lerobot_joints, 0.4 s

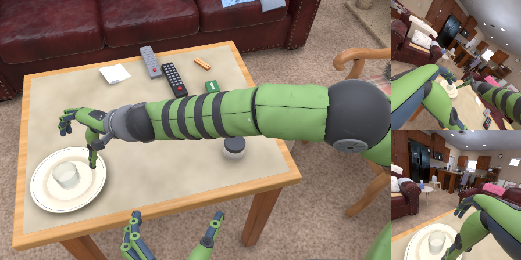R joints -38 65 -36 67 132 -6 -89, 888 51 881, 37 30 -88, 92 -26 30, 95, tips 15 -14 146, 23 95 143, 6 95 144. L joints -5 -1 0 147 -10 -34 62, 541 130 1032, 51 -78 -37, -84 -54 0, 118, tips 15 27 141, 23 -110 144, 6 -110 144. Torso joints 353. Camera 411 296 1564, 30 -51 -80, -86 -51 0
{"right_j1.pos": -38.4, "right_j2.pos": 65.4, "right_j3.pos": -35.6, "right_j4.pos": 66.9, "right_j5.pos": 132.5, "right_j6.pos": -5.5, "right_j7.pos": -88.6, "right_grip.pos": 80, "right_thumb_x.pos": 14.8, "right_thumb_y.pos": -14.3, "right_thumb_z.pos": 145.5, "right_index_x.pos": 23.5, "right_index_y.pos": 95.3, "right_index_z.pos": 143.4, "right_middle_x.pos": 6.1, "right_middle_y.pos": 95.4, "right_middle_z.pos": 143.6, "left_j1.pos": -5.4, "left_j2.pos": -0.9, "left_j3.pos": -0.2, "left_j4.pos": 146.9, "left_j5.pos": -9.6, "left_j6.pos": -34.2, "left_j7.pos": 61.6, "left_grip.pos": 100, "left_thumb_x.pos": 15.1, "left_thumb_y.pos": 27.5, "left_thumb_z.pos": 140.9, "left_index_x.pos": 23.2, "left_index_y.pos": -110.2, "left_index_z.pos": 143.8, "left_middle_x.pos": 6.1, "left_middle_y.pos": -110.3, "left_middle_z.pos": 143.7, "t1.pos": 352.9}

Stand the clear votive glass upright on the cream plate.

{"right_j1.pos": -39.1, "right_j2.pos": 63.9, "right_j3.pos": -36.0, "right_j4.pos": 68.9, "right_j5.pos": 132.0, "right_j6.pos": -5.2, "right_j7.pos": -88.5, "right_grip.pos": 80, "right_thumb_x.pos": 14.8, "right_thumb_y.pos": -14.5, "right_thumb_z.pos": 145.9, "right_index_x.pos": 23.4, "right_index_y.pos": 95.4, "right_index_z.pos": 143.3, "right_middle_x.pos": 6.0, "right_middle_y.pos": 96.0, "right_middle_z.pos": 144.4, "left_j1.pos": -5.4, "left_j2.pos": -0.9, "left_j3.pos": -0.2, "left_j4.pos": 146.9, "left_j5.pos": -9.5, "left_j6.pos": -34.1, "left_j7.pos": 61.4, "left_grip.pos": 100, "left_thumb_x.pos": 15.1, "left_thumb_y.pos": 27.5, "left_thumb_z.pos": 140.9, "left_index_x.pos": 23.2, "left_index_y.pos": -110.2, "left_index_z.pos": 143.8, "left_middle_x.pos": 6.1, "left_middle_y.pos": -110.3, "left_middle_z.pos": 143.7, "t1.pos": 352.9}
